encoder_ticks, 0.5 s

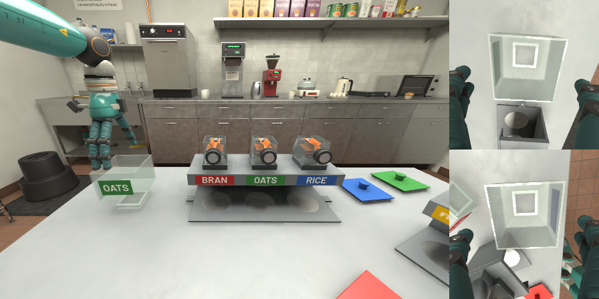R joints 98 103 -125 78 -63 61 -15, 330 -651 172, 0 0 -100, -100 6 0, 126, tips 0 -75 145, 12 74 146, -12 74 146. L joints 90 49 -89 57 -78 77 27, 594 280 171, 0 0 -100, 100 4 0, 126, tips 0 75 146, 12 -74 146, -12 -74 147. Torso joints 486. Base. Head 0 23. Camera 201 0 339, 92 0 -39, 0 -100 0
3167,3221,622,2940,1336,2740,1880,126,0,-75,145,12,74,146,-12,74,146,3069,2607,1039,2697,1158,2928,2357,126,0,75,146,12,-74,146,-12,-74,147,486,0,0,2048,2048,2308

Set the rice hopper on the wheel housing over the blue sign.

3104,3185,612,2921,1378,2680,1862,123,0,-70,146,12,70,147,-12,69,147,3070,2607,1039,2698,1157,2928,2357,126,0,75,145,12,-74,146,-12,-74,147,486,0,0,2048,2048,2308
